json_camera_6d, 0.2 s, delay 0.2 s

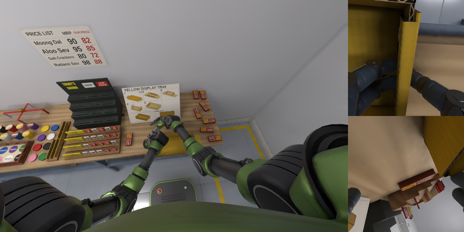R -177 107 974, -74 55 39, 7 64 -77, 108, tips 0 -64 146, 12 60 147, -12 63 147. L -167 232 942, -8 42 90, -99 6 -11, 5, tips 0 5 144, 12 -16 146, -12 -16 146. Base. Camera 945, 0 -53 -85
{"right": {"position": [-0.177, 0.107, 0.974], "rotation": [0.668, 0.541, 0.511, 0.068, 0.639, -0.766], "gripper": 0.108, "thumb": [0.000, -0.064, 0.146], "index": [0.012, 0.060, 0.147], "middle": [-0.012, 0.063, 0.147]}, "left": {"position": [-0.167, 0.232, 0.942], "rotation": [0.099, 0.904, -0.415, -0.992, 0.056, -0.115], "gripper": 0.005, "thumb": [0.000, 0.005, 0.144], "index": [0.012, -0.016, 0.146], "middle": [-0.012, -0.016, 0.146]}, "base": [0.000, 0.000, 0.000]}

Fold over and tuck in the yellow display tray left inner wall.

{"right": {"position": [-0.172, 0.113, 0.964], "rotation": [0.677, 0.509, 0.532, 0.084, 0.664, -0.743], "gripper": 0.108, "thumb": [0.000, -0.064, 0.146], "index": [0.012, 0.060, 0.148], "middle": [-0.012, 0.063, 0.147]}, "left": {"position": [-0.168, 0.232, 0.943], "rotation": [0.098, 0.905, -0.414, -0.992, 0.054, -0.117], "gripper": 0.000, "thumb": [0.000, 0.001, 0.142], "index": [0.012, -0.011, 0.144], "middle": [-0.012, -0.012, 0.145]}, "base": [0.000, 0.000, 0.000]}
